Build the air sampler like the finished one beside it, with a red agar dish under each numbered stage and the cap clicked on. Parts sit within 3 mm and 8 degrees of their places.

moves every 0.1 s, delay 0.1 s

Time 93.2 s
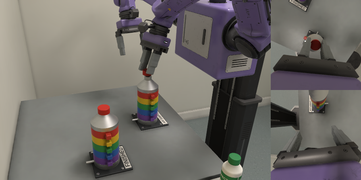C525 R501574494518594470414500449094e499517594 L512579456471593478441500581032e559496397

hold
R500500500
hold
L500501500
L499503500
L499506500
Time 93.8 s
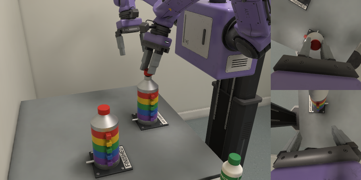C525 R501574494518594470414500449094e499517594 L512580456471593478441500581032e558496397

L499510500
L499512500
L499513500
L499513500
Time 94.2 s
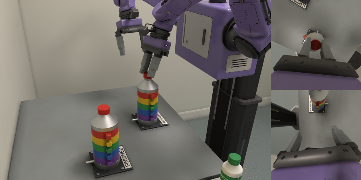C525 R501574494518594470414500449094e499517594 L512583456471593478441500581032e556497398

L500512499
L500513499
hold
L499512499
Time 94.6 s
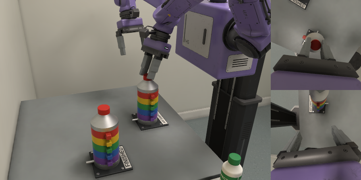C525 R501574494517594470414500449094e499517594 L512584457470593478441500581033e555497398

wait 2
L500507499
L500504500
L500501500
L500498500
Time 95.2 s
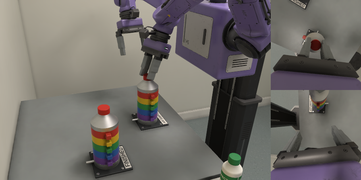C525 R501574494518594470414500449094e499517594 L512584457470593478441500581032e555497398

hold
hold
hold
L501499501
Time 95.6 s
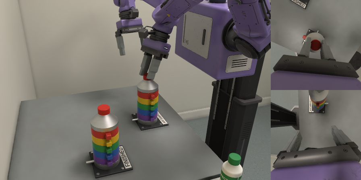C525 R501574494518594470414500449094e499517594 L512584457471593478441500581032e556497398

hold
hold
L501501500
L502502499500500500528
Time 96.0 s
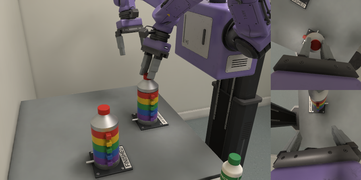C525 R501574494518594470414500449094e499517594 L512584457471593478441500581032e556497398

hold
hold
hold
L500499500
L502494502
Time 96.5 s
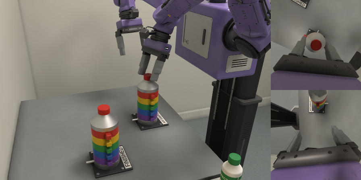C525 R501574494518594470414500449094e499517594 L512584456471593478441500581060e556497398

L503488502500500500504
L501483499500503500500
L495480494500506500508
L487480485501511500500
